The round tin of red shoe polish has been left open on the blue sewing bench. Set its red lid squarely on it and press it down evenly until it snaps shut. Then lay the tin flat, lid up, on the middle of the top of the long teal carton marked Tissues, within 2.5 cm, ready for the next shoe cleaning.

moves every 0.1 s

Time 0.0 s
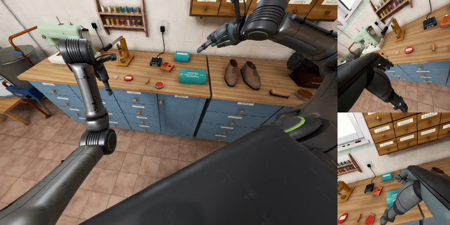C552 R542557390437567540552499585114t518487647i525624648m505625649r485625645l467623622e640548324 L418597369500600500542500409114t518513647i525376648m505376649r485375645l467377622e428610294

R500499498 L500499499
Rm500498500
Ri497500500m500477498r500488501l500497501
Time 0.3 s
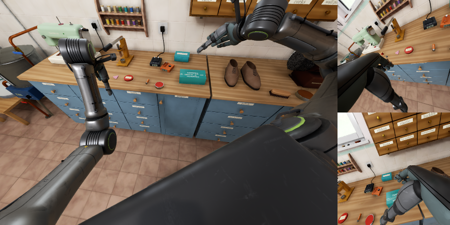C552 R542557390437567540552499585114t518487647i525624648m505624649r485625645l467623622e640548324 L419597369500600500542500409114t518513647i525376648m505376649r485375645l467377622e428610294

Ri495500500m500448482r500451492l502474508
Ri494500499m502435454r502430465l507437495
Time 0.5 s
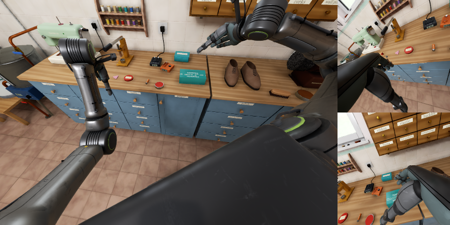C552 R542557390437567540552499585106t518487647i522624648m504599646r485608645l467616625e640548324 L419597369500600500542500409114t518513647i525376648m505376649r485375645l467377622e428610294

Rm503452449r503439437l509428462 L499499498
Rm502479463r503471444l505453445
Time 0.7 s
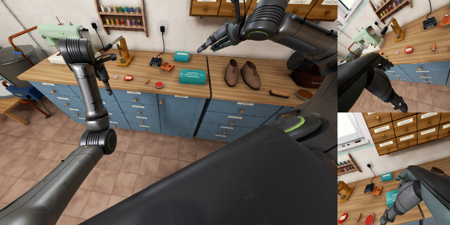C552 R542557390437567540552499585083t518487647i519620649m506557608r487554611l472561618e640548324 L419597369500600500542500409114t518513647i525376648m505376649r485375645l467377622e428610294

Ri499504499m501495485r501494468l502486454
Rm500498492l500500480
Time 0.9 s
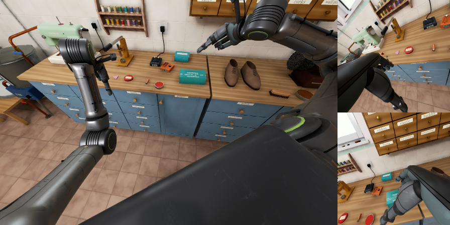C552 R542557390437567540552499585081t518487647i519620649m507552594r488548581l474546578e640548324 L418597369500600500542500409114t518513647i525376648m505376649r485375645l467377622e428610294

Ri499500500m500500494r500500497l501500495
R495501501t500503501i500494501l501500498
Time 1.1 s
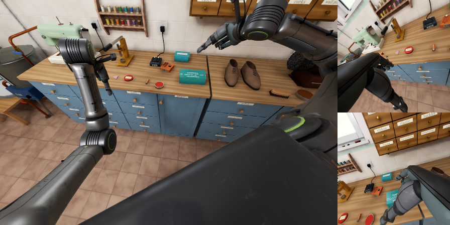C552 R542557390437567540552499585082t518487647i518623648m507551590r488548579l474546572e640548324 L418597369500600500542500409114t518513647i525376648m505376649r485375645l467377622e428610294

R488505503500499500500t500507501i500492501
R479509507500498500500t500507501
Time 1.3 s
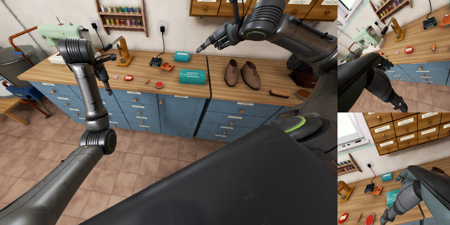C552 R540557390437567539552499585076t518490648i518617649m507552589r488548579l475546572e637553328 L418597369500600500542500409114t518513647i525376648m505376649r485375645l467377622e428610294

R473513510500497500500t500506500i500496500
R469515511500497499500t500504500
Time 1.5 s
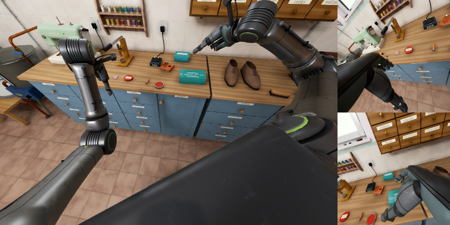C552 R536559392436567538551499586070t518495648i518614649m507552589r488548578l475546571e631564334 L418597369500600500542500409114t518513647i525376648m505376649r485375645l467377622e428610294

R465517511500497499500t500502500i500497500
R462518512500496499500t500513502i500487501m500500498r500500498l500500498
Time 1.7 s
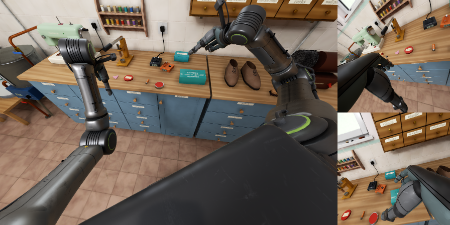C552 R531562394436567537549499587067t518497648i518612649m507552589r488548578l475546571e621576340 L418597369500600500542500409114t518513647i525376648m505376649r485375645l467377622e428610293

R458520514500496500500t500502500i499500500m501500500r500500501l500500499
R455521516500495499500t500509501i500493501m500500499r500500499l500500499
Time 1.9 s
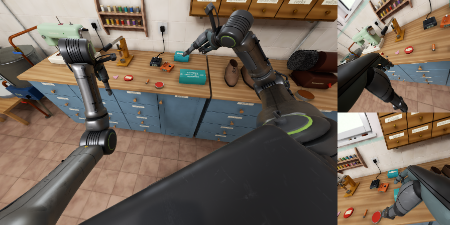C552 R524566397435568535546499589057t518503649i518605650m507552587r488548577l474546570e609587345 L418597369500600500542500409114t518513647i525376648m505376649r485375645l467377622e429610293

R452524517500494499500t500495499i500507499m500500501r500500501l500500501
R448525519501493499500
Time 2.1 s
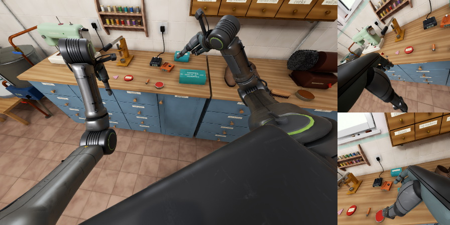C552 R516570400434568532543499590057t518504649i518606650m507552588r488548578l474546570e596597347 L418597369500600500542500409114t518513647i525376648m505376649r485375645l467377622e429610293

R445528520501493499500
R443528522500493499500
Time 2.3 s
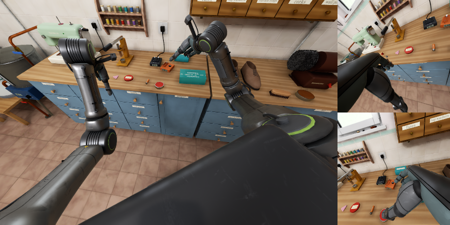C552 R507575404433569529539499592065t518499648i518612649m507552588r488548578l474546571e583606347 L419597369500600500542500409114t518513647i525376648m505376649r485375645l467377622e429610293

R442529522500492499500l501500500
R442529522500492499500
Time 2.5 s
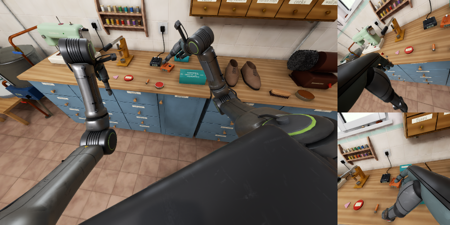C552 R497580408433569525535499594065t518499648i518612649m507552588r488548578l474546571e570612346 L419597369500600500542500409114t518513647i525376648m505376649r485375645l467377622e429610293

R442529522501492500500
R442529522501492500500
